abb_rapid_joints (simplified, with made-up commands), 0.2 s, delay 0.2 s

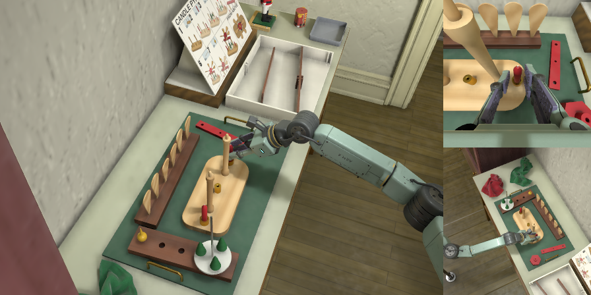R joints 89 82 -76 64 -92 53 -16, 748 -590 869, 71 -18 -68, -23 -97 1, 28. Torso joints 605. Base. Camera 732 327 1910, 4 -66 -75, -100 -9 3
MoveAbsJ [88.7,82.4,-75.7,64.5,-92.1,53.4,-15.8], v10, fine, tool0;
g_MoveTo 28.4;
Set_torso [605.1];
Set_base [0.0,0.0,0.0];

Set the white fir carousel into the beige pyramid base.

MoveAbsJ [97.7,85.2,-76.9,82.2,-96.2,55.2,-1.5], v400, fine, tool0;
g_MoveTo 21.4;
Set_base [0.1,-0.1,0.0];
